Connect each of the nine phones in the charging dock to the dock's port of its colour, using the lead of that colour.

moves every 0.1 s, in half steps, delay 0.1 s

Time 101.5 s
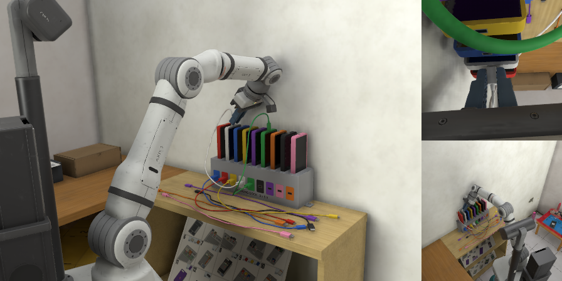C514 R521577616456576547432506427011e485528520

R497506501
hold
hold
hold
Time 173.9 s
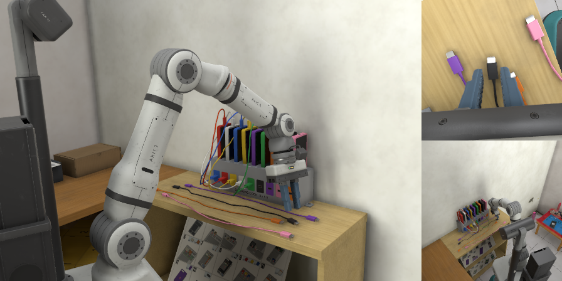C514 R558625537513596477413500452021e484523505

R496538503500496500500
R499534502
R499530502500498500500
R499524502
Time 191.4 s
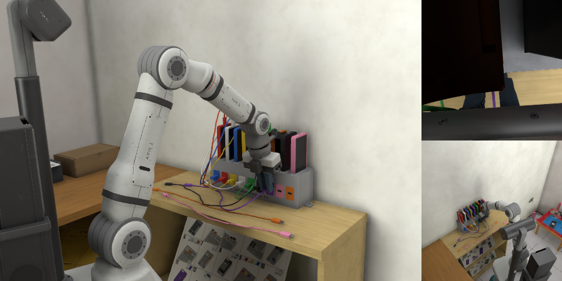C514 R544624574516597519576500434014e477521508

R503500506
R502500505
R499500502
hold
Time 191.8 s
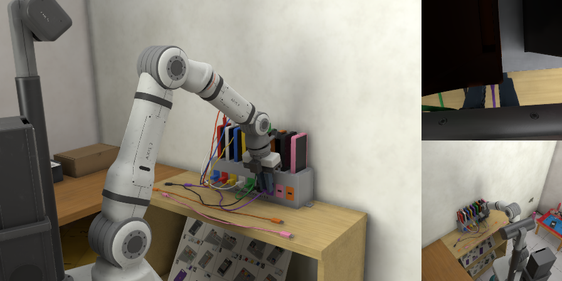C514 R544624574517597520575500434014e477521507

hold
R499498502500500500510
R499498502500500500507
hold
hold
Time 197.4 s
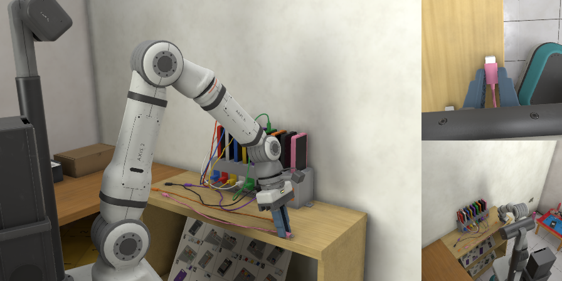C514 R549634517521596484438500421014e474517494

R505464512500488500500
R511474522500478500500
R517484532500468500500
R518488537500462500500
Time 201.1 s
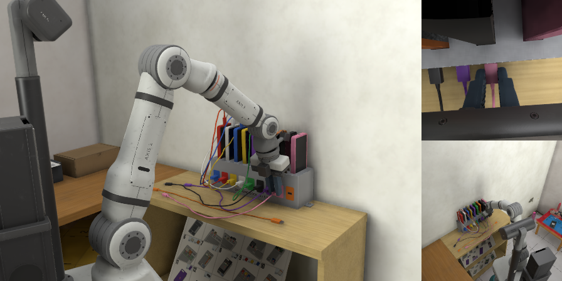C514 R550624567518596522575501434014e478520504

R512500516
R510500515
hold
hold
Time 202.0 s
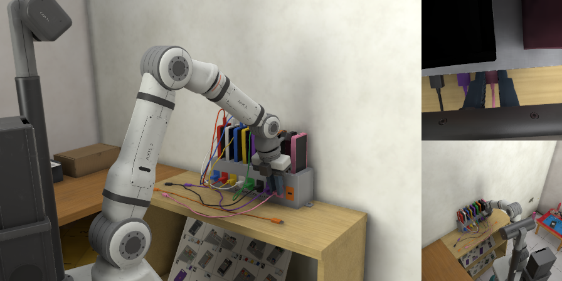C514 R551624568518596522575501434014e479521505

hold
R499500502500500500510
R499500502500500500507
hold
hold
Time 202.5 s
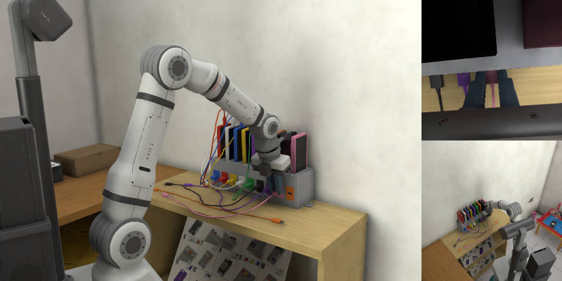C514 R551624568518596522575501434016e479521505

R500498500
R497486496
R497472489500502500504
R503462470500510500500
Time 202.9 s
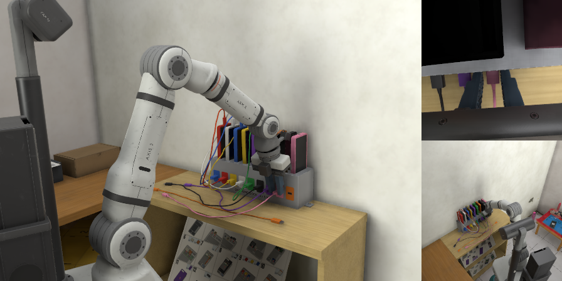C514 R550623568518596522575501434021e477520504

R510460449500520500500
R513466427499530502500
R510472421499536502500
R506484432497538501500
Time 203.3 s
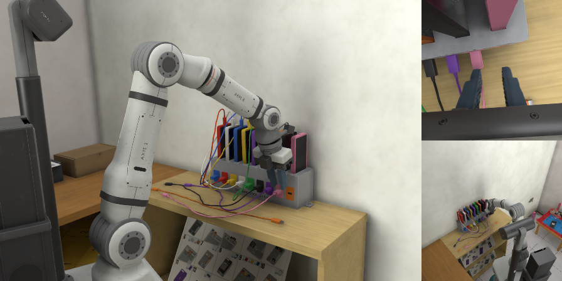C514 R552615557521596519564501424025e472517497

R501494453498540499500
R498502471500540500500
R499506481500540500500
R498508487499538502500
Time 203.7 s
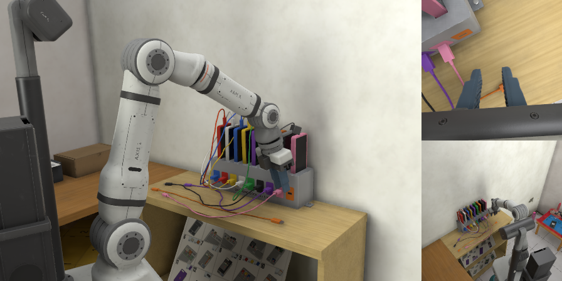C514 R552614548525596512541501409025e469516494

R499510490499540502500
R497510489500540500500
R495510488500540500500
R493512487500538500500
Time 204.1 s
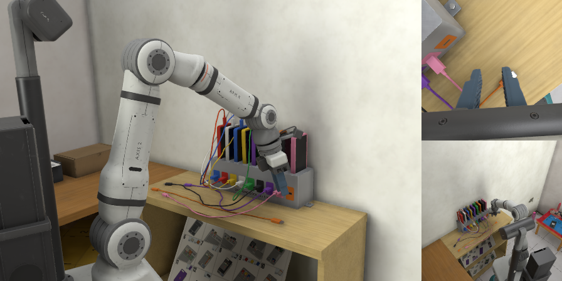C514 R552616546527596505518501402025e470516495

R493514487500540500500
R492516486500540500500
R491516488499540502500
R489516487501538503500
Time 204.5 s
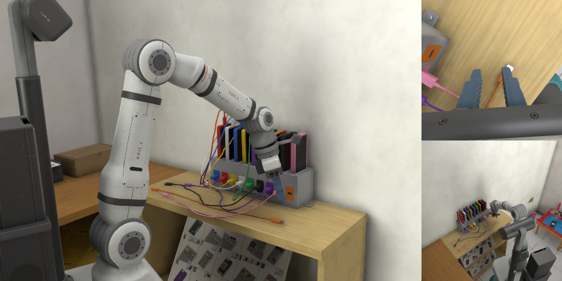C514 R550619543527596497488500401025e471517497

R486518488502538501500
R484520484500538500500
R483520486500536500500
R487514491500528500500
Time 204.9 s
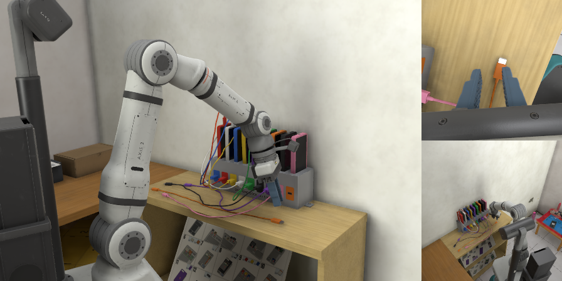C514 R548622541525596491465500406025e471517498

R490508492500518500500
R495504497499510502500
hold
R500500500500500500500
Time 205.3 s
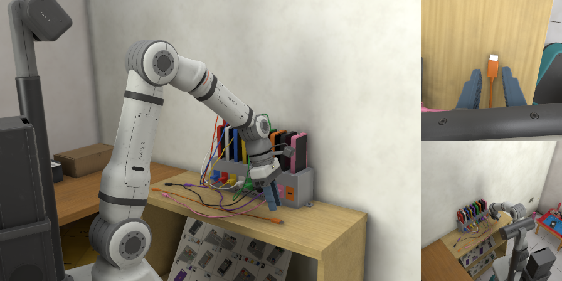C514 R546624539523596487452500413025e472517498

R500500500
hold
R500508500500502500497
R500522500500506500500
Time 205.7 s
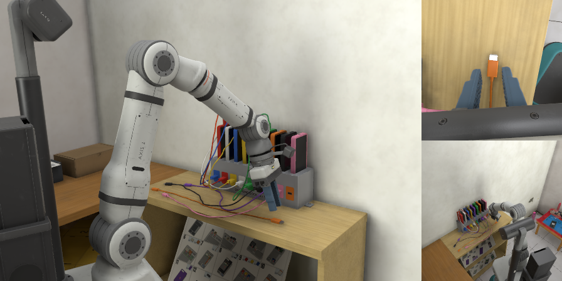C514 R546625539523596487451500413025e472517498

R500532500500508500500
R500536500500508500500
R500532500
R498528499
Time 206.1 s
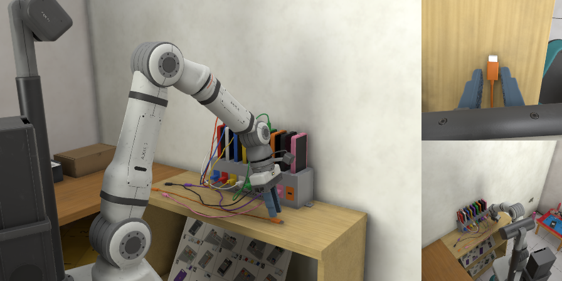C514 R546631539522596486447500415022e475519501

R500520500
R500510500
R500504500
hold
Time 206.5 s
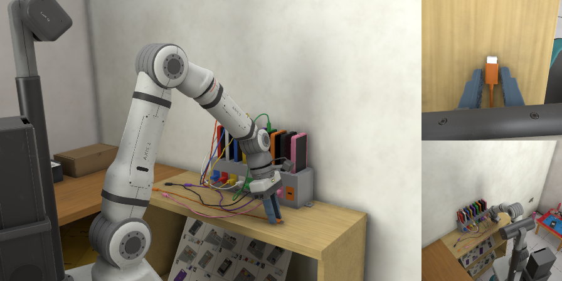C514 R546634539522596486447500415022e477519502

R500500500500500500477
R500500500
hold
hold
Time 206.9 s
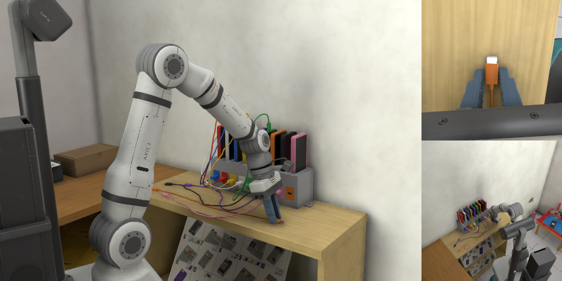C514 R546634539522596486447500415015e477519503

hold
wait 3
R500486500
R500472500500498500500
R503466504500490500500
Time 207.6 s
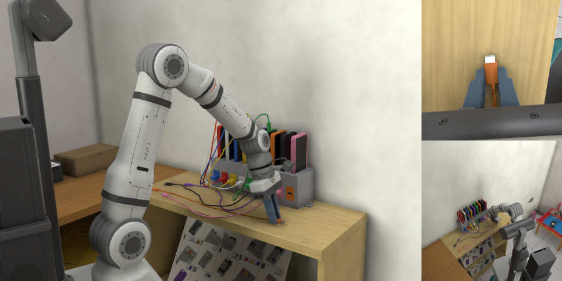C514 R546633539523596486447500415015e475519502

R503474506500482500500
R505484512500472500500
R507490513500466500500
R507494516500462500500
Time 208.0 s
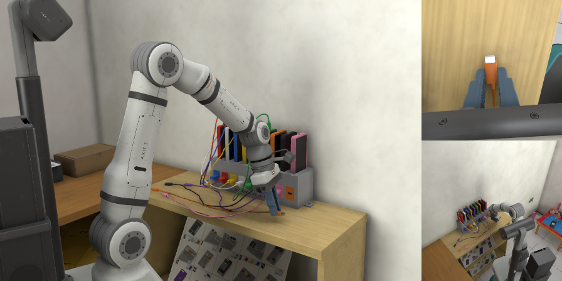C514 R546629540524596489457500410015e474518500

R507494516500460500500
R506494515500460500500
R506494515500462500500
R506494515502462501500
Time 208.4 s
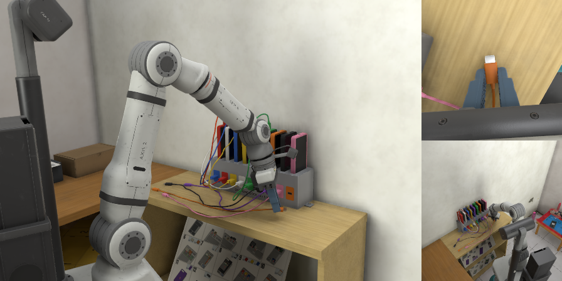C514 R548627544526596496486500401015e473518499

R507494516500462500500
R507494513500460500500
R506496515500460500500
R506494515500460500500
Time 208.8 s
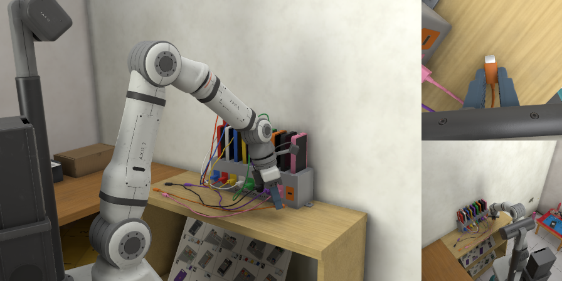C514 R549626546526597503509500400015e473518499

R505494516500462500500
R503494515500462500500
R504494514500462500500
R504494514500460500500
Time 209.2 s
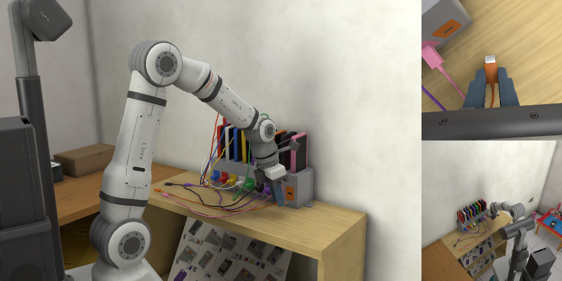C514 R550625550524597510539500408015e474518498

R503494515500460500500
R503494515500460500500
R503494515500462500500
R508496518500466500500
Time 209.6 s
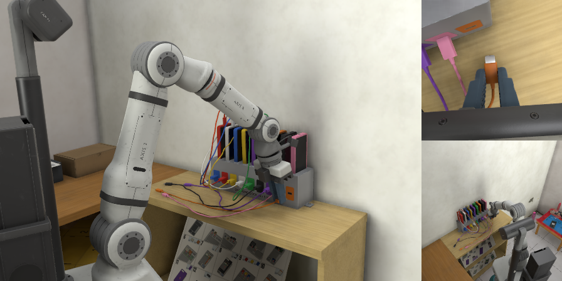C514 R551624552520597516560501420015e475518498

R512498523500474500500
R516502525500484500500
R519504524500492500500
R514502517
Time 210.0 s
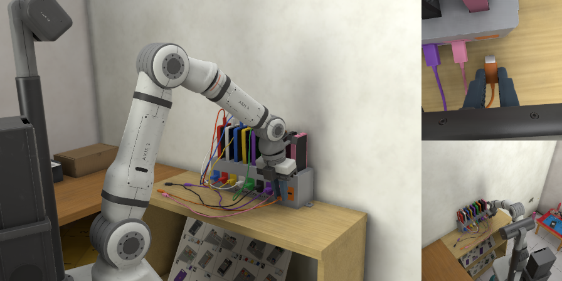C514 R553624557517597519574501432015e478519500

hold
hold
hold
hold
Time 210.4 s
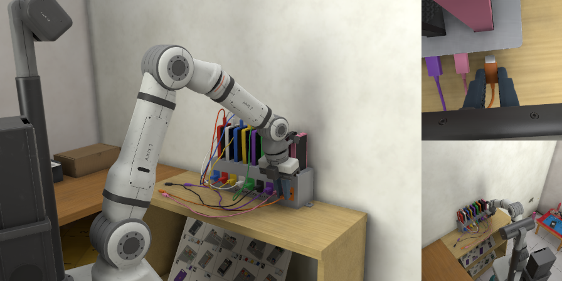C514 R555624559517597520574501433015e480520502

R504500505503500499500
R507500508504500497500
R508500511
R506500510
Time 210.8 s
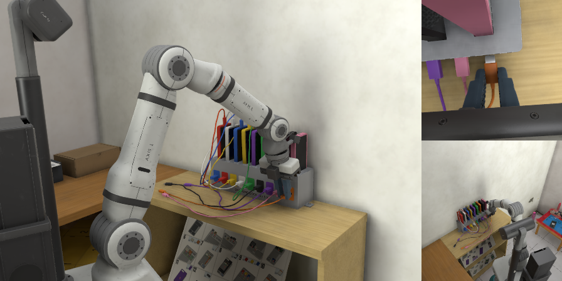C514 R556624560518596521574501433015e480520502

R507500508
R509500509
R511500513
R512502516
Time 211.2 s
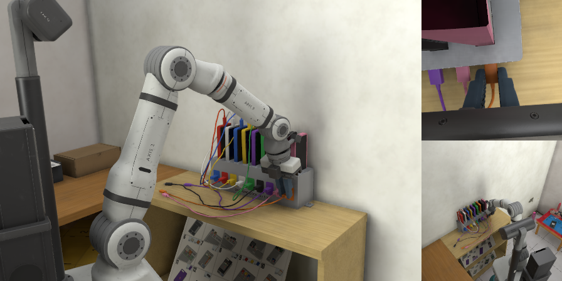C514 R557624561517596521574501433015e481521503

R512502516
R512502516
hold
hold
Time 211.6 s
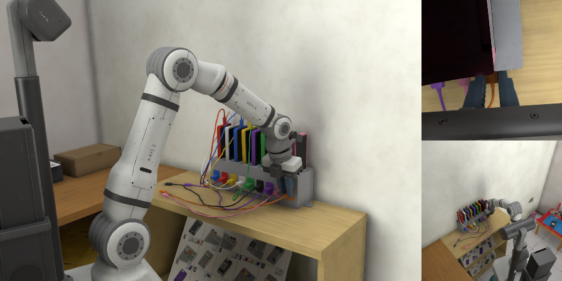C514 R558624562517597520575501433015e483522504

R508502511
R503502506
R502502505
R501502503
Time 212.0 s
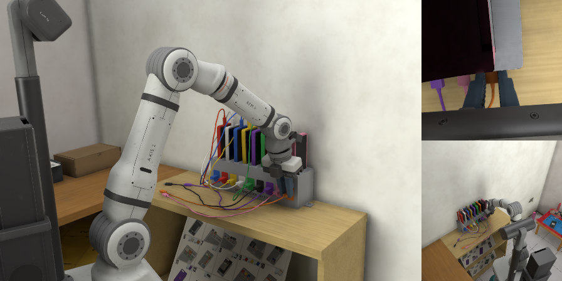C514 R558624562517596521574501433015e482521504

hold
hold
R501502503500500500510
R501502503500500500507
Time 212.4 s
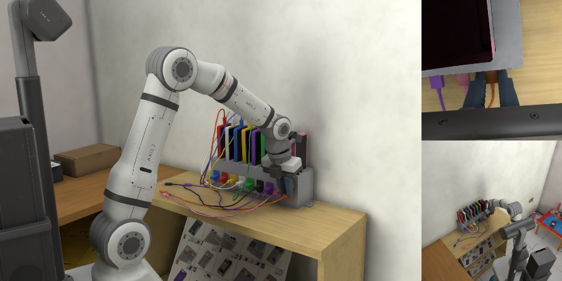C514 R558624562518596521574501433018e482521504

hold
hold
R497490498502500501496
R492478493502498501500
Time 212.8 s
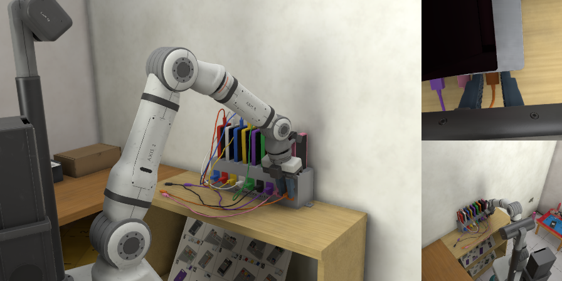C514 R558624562517596521574501433018e482521504

R481470485503492499500
R462470477507482499500
R441476467512474500500
R421480461514468499500
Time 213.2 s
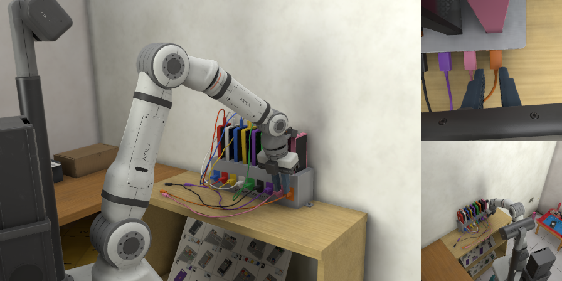C514 R551619558515595528581504442018e475518497

R404484463514464499500
R397488471516464500500
R397490480516464500500
R397492489516464500500
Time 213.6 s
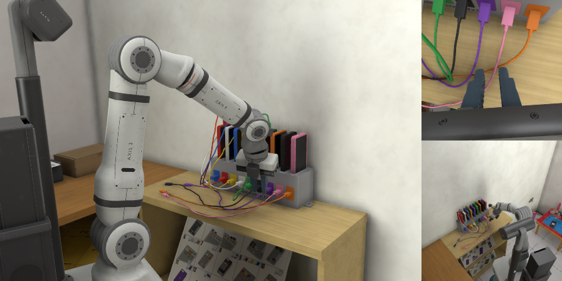C514 R534616553509592539592508461018e463514489

R397494500516462500500
R397498512515462502500
R400500524515464502500
R401502534515464502500
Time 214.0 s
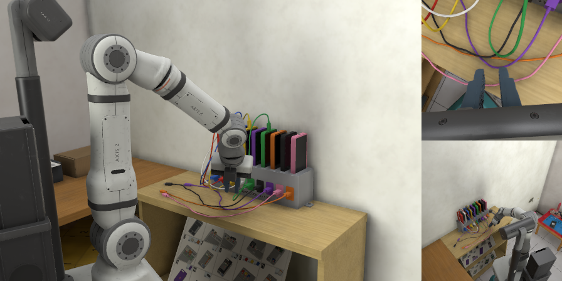C514 R513615553498587550598510486018e451513482

R402504544516464500500
R405508552518464501500
R410510560518464501500
R415512563517464502500
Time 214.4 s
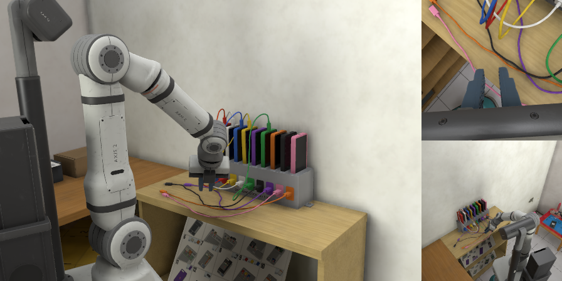C514 R492617564484580558598510514018e448513480

R418514566517464502500
R419514572518464501500
R423516576518464501500
R427516583518464501500
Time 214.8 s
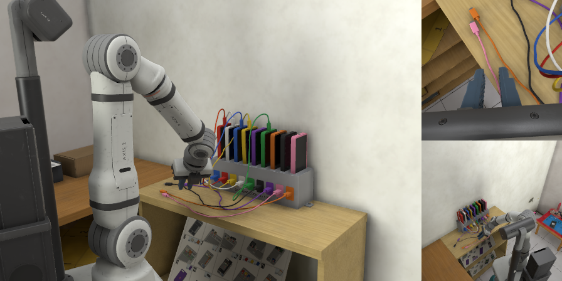C514 R478619576471573561593507536018e453513485

R434518587517464502500
R438518591518466501500
R451516580513472501500
R464510560511480501500
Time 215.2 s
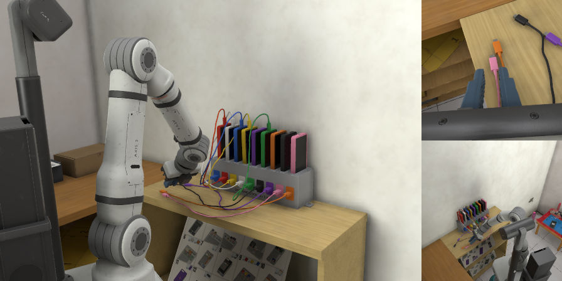C514 R464623594455566560581502559018e461516503

R481504535506490501500
R491502516
hold
hold
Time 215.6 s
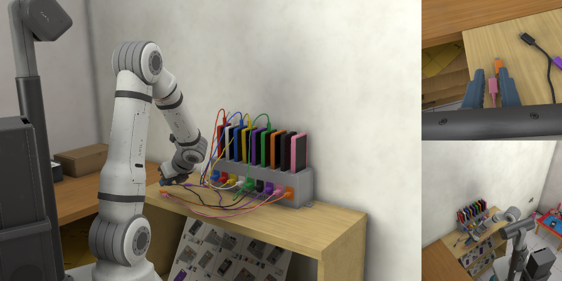C514 R461623599452564560578500563018e462518507

hold
R501514498500498500500
R499530497
R499540497
R498538499
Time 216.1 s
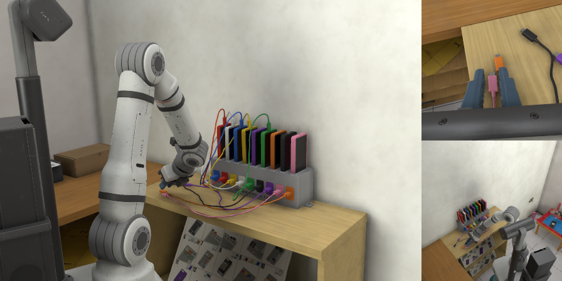C514 R461628599451564559577500563018e464519511

R498532499
R498526499
R500514500
R501508498
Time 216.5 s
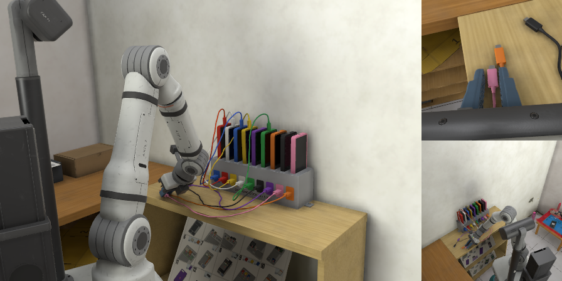C514 R461632599451564560577500563018e466520514

R500508500498500499482
hold
hold
R497508496497500501500
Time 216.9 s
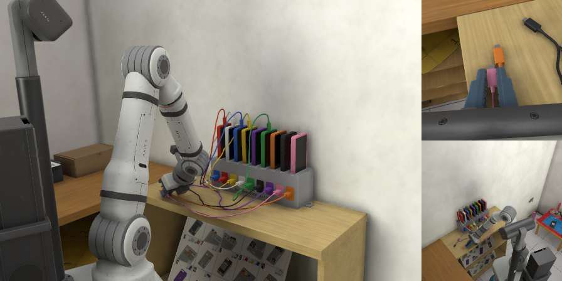C514 R461633599452563560578499563012e466521515

hold
hold
R497490496496500500500
R498470492494500499500
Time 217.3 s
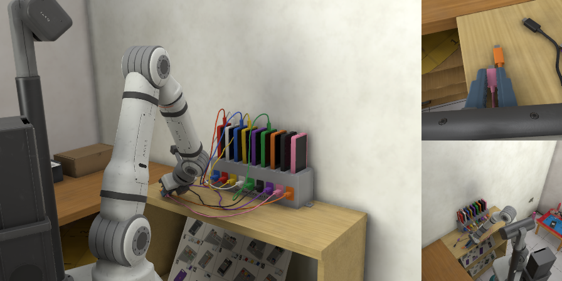C514 R461632599452564560578500563011e466520514

R501436482489502496500
R505410471482502492500
R509398450475502488500
R515404435469500485500
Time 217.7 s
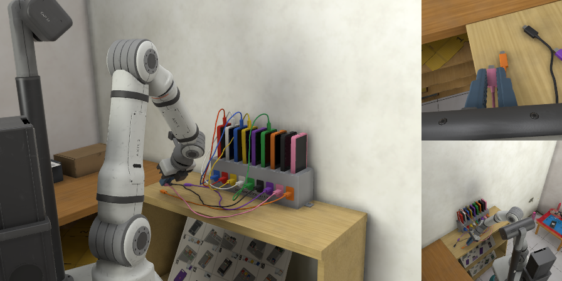C514 R462617593455572553578503562011e458515498

R524418420465500481500
R533432411464500478500
R542444404465498476500
R549452399465496476500
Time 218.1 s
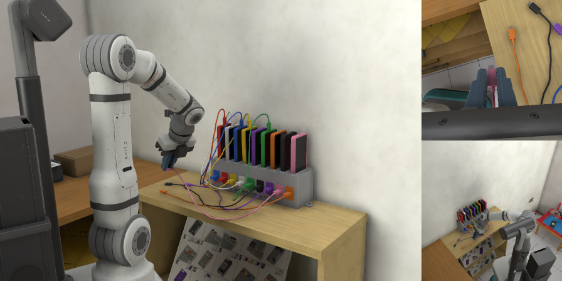C514 R468603576467588534579506561011e449513481

R558458399463494475500
R566460402463494475500
R577462406466492474500
R586462411466492474500
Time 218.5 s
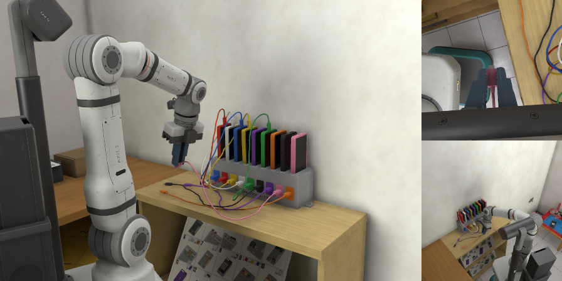C514 R480594557482598512578507563011e445513473

R594464417468492475500
R601464428468492475500
R609466439470490476500
R615466454471490477500
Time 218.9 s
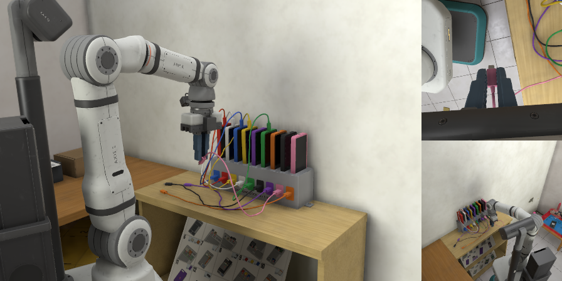C514 R500587542498600491575508565011e445513475

R619466470474490477500
R621466487476492478500
R621468505478492478500
R619470520479490479500
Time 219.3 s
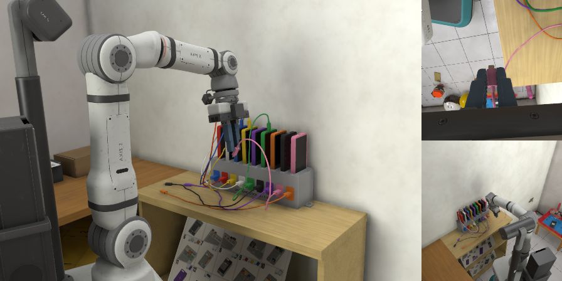C514 R520580538512596477573507568011e451513482

R615472536482490479500
R610474549486490481500
R604478564487492482500
R598482575488490480500
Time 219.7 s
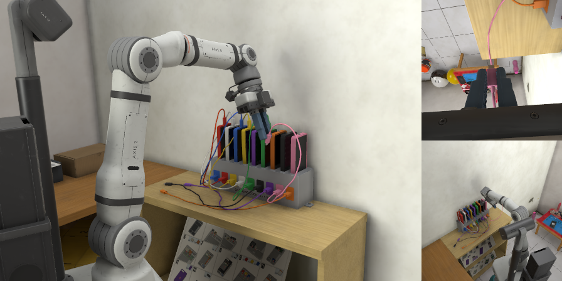C514 R543574545526591467570506571011e463515495

R589486586491490479500
R582490591491490479500
R575496596494490478500
R564502595495488477500
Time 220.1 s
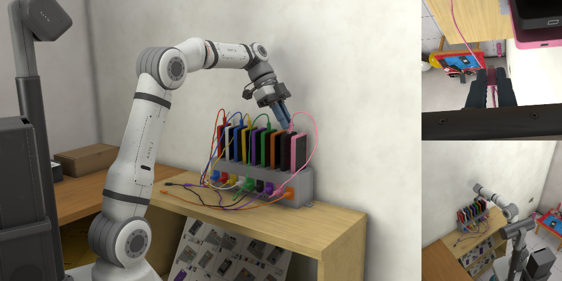C514 R560571562540584463567501575011e475521511

R543506572495488479500
R524508543497492485500
R510506519500494491500
hold
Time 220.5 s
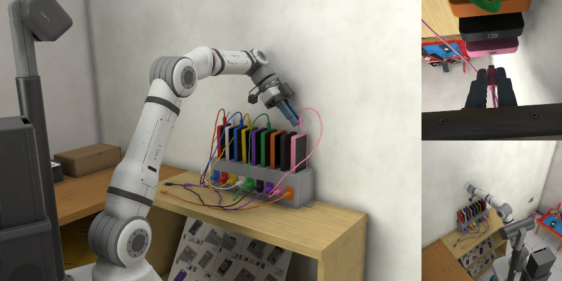C514 R569572574553577464562494579011e481528522

hold
hold
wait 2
R498504503500502500500
R497510505501502503500
